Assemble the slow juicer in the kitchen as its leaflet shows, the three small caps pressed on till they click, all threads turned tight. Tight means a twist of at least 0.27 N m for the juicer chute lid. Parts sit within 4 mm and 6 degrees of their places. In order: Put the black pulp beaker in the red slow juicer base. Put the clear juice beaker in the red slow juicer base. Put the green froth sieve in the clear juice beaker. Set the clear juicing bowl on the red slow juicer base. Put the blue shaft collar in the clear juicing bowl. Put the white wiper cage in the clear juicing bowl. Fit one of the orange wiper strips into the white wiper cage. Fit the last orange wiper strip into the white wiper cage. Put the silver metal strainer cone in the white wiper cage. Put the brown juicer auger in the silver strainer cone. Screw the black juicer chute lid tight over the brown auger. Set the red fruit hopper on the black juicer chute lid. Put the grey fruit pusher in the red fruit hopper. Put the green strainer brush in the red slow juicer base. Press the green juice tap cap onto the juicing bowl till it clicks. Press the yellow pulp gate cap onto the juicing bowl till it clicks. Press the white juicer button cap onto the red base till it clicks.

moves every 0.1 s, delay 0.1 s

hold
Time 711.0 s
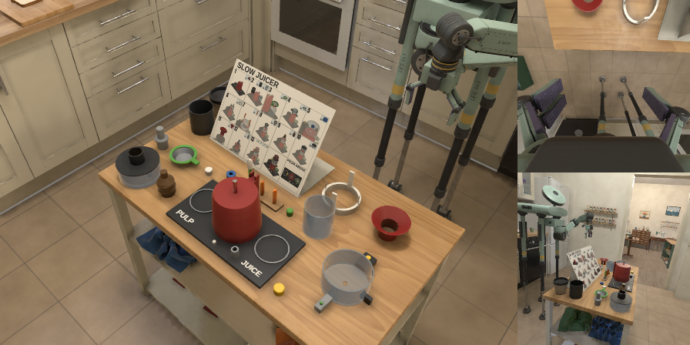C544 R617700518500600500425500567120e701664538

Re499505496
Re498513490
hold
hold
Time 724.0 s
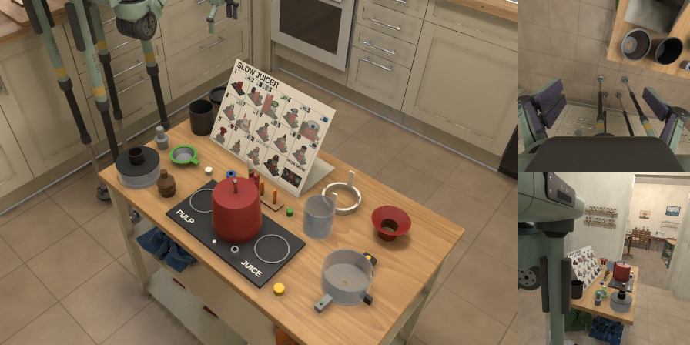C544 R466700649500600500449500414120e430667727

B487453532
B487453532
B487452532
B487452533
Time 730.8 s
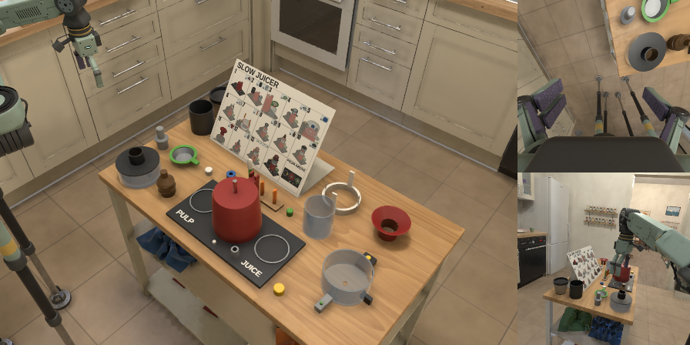C544 R370700566500600500554500416120e285667571

B503466525
B503464527
B503461529
B503460531
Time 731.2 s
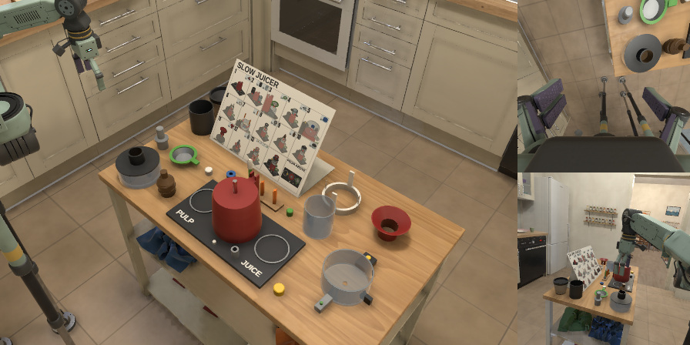C544 R372700561500600500560500420120e286667560

B503458532
B504457533
B504455534
B504455534
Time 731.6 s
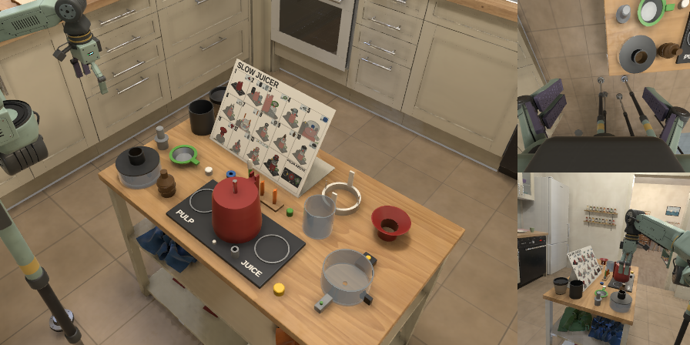C544 R373700556500600500567500426120e288667547

B504455534
B504453535
B505452536
B505452536
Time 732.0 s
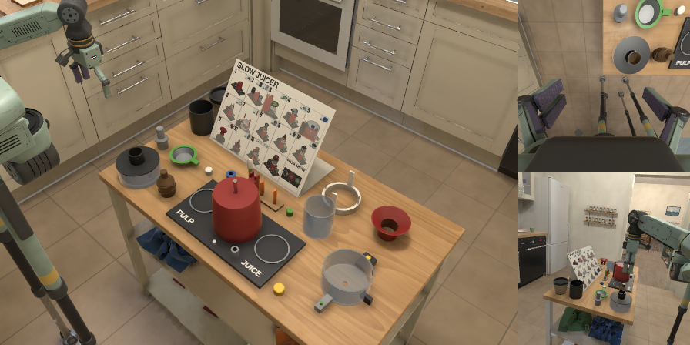C544 R376700550500600500574500433120e292667532

B504452537
B504452537
B504453536
B504453536
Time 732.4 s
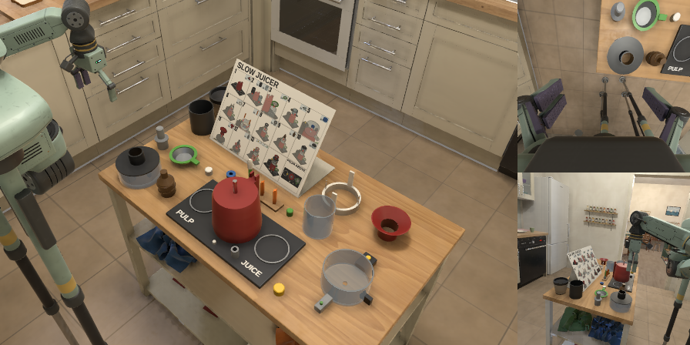C544 R380700544500600500581500441120e298667518

B504454534
B504454535
B504455534
B504457533
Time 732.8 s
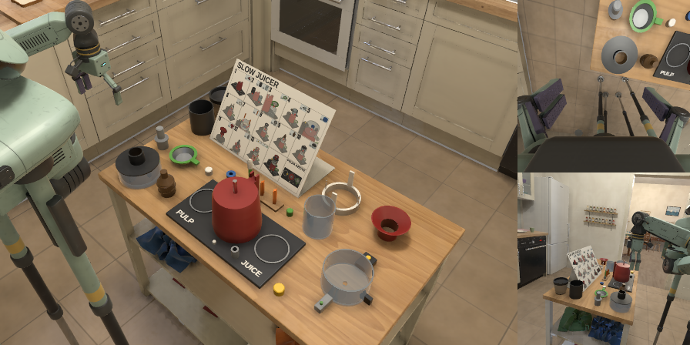C544 R384700539500600500587500450120e305667504

B504459531
B503461530
B503461529
B503464527
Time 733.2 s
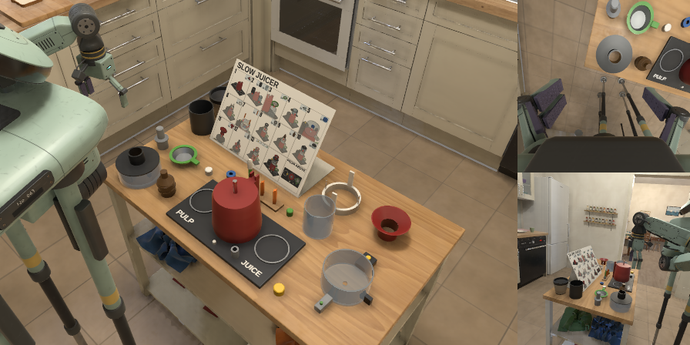C544 R388700535500600500590500457120e313667493

B503466525
B502469524
B502471522
B502474520
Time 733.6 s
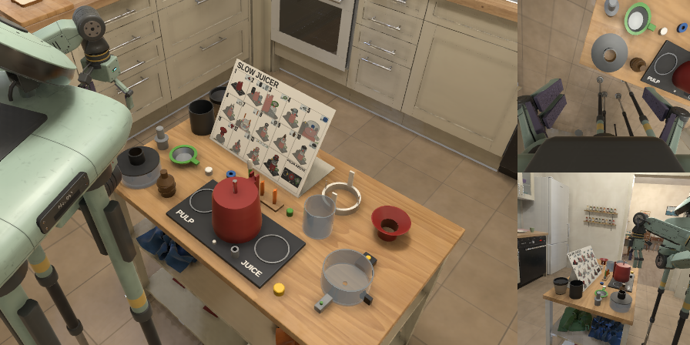C544 R392700531500600500594500465120e320667484

B502476518
B502479516
B501482514
B501484512
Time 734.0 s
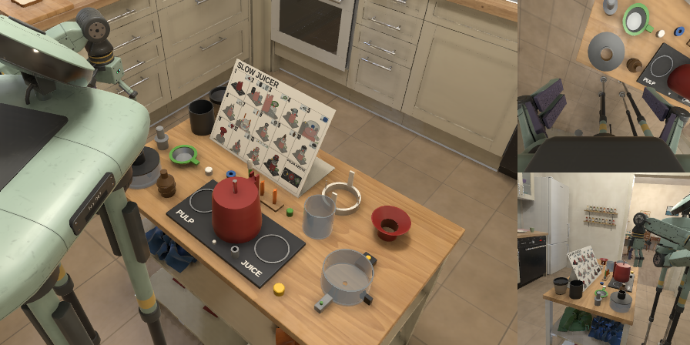C544 R395700529500600500595500470120e325667478

B501487509
B501490507
B500494505
B500497503
